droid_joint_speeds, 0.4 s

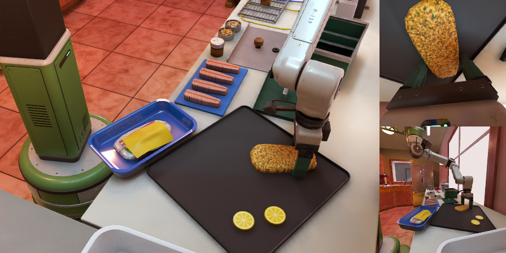R joints -1 83 130 106 111 55 68, 679 -301 868, 0 0 -100, 4 100 0, 82. Torso joints 563. Base. Camera 496 -942 1559, -9 72 -69, 99 12 0

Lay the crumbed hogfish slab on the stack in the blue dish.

[-0.01, 0.10, -0.01, 0.10, -0.05, 0.01, 0.16, 0.12, 0.001, 0.000, 0.000, 0.000]
